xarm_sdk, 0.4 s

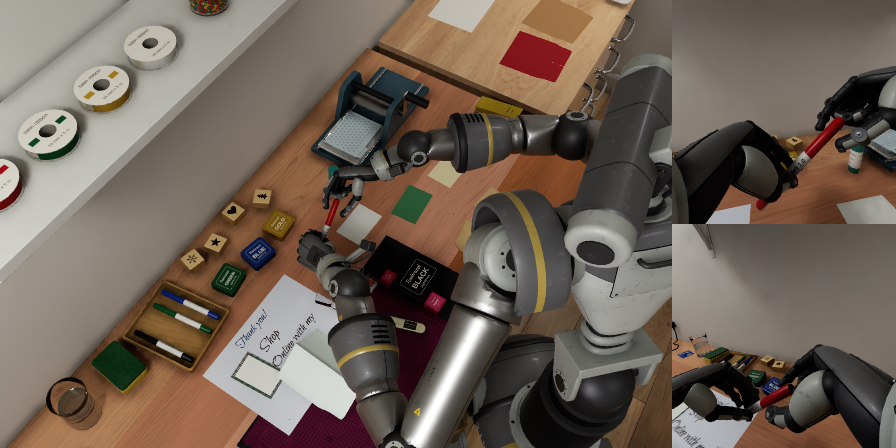R 462 396 167, -53 52 -67, 62 78 11, 14, tips 12 21 104, 13 58 105, 5 37 62, -8 34 56, -18 33 50. L 422 433 124, 63 -28 -72, -59 -78 -22, 6, tips 12 -30 104, 17 -49 105, 2 -48 105, -10 -46 101, -23 -46 92. Camera -279 543 1267, 54 -11 -84, -21 -98 -1
right.set_servo_cartesian([462.3, 395.6, 166.9, 170.3, -47.0, 148.7])
right.set_gripper_position(143)
right.move_thumb(12.4, 21.0, 104.5)
right.move_index(12.7, 57.9, 105.4)
right.move_middle(5.1, 36.5, 62.0)
right.move_ring(-8.3, 33.6, 55.7)
right.move_little(-17.6, 33.1, 50.4)
left.set_servo_cartesian([422.2, 432.9, 123.6, -163.4, -41.0, -48.4])
left.set_gripper_position(61)
left.move_thumb(11.7, -30.2, 103.7)
left.move_index(17.0, -49.0, 105.1)
left.move_middle(1.8, -48.2, 104.9)
left.move_ring(-10.3, -46.4, 101.5)
left.move_little(-22.8, -46.0, 91.9)

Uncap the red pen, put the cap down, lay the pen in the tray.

right.set_servo_cartesian([463.2, 395.4, 168.0, 170.3, -47.1, 148.7])
right.set_gripper_position(28)
right.move_thumb(12.4, 28.5, 104.4)
right.move_index(12.8, 49.7, 105.4)
right.move_middle(5.0, 36.7, 62.4)
right.move_ring(-8.3, 33.6, 55.8)
right.move_little(-17.4, 33.1, 50.0)
left.set_servo_cartesian([422.3, 432.8, 123.8, -163.4, -41.0, -48.4])
left.set_gripper_position(0)
left.move_thumb(17.6, -70.0, 77.4)
left.move_index(16.5, -22.5, 89.7)
left.move_middle(3.9, -35.7, 98.1)
left.move_ring(-10.3, -42.7, 100.1)
left.move_little(-22.8, -45.9, 91.9)
